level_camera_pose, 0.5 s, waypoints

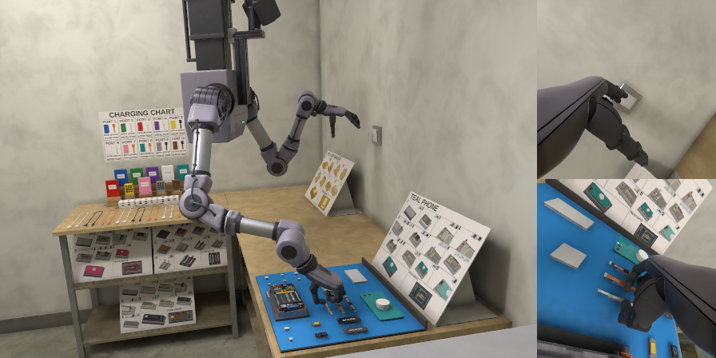R 145 641 1129, 0 100 0, 100 0 0, 4, tips 15 33 108, 22 60 110, 5 44 74, -11 40 66, -27 38 59. L 333 221 1894, 38 91 18, -92 35 17, 96, tips 15 12 123, 26 -105 124, 5 -106 125, -16 -106 122, -40 -102 103. Base. Camera 665, -1 22 98, 100 5 0
R536660532500600500600500500004t500500500i500500500m500500500r500500500l500500500 L583555724538591518408535517096t500500500i500500500m500500500r500500500l500500500 B500500500

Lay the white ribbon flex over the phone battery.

R536663532500600500600500500002t501502500i500498500
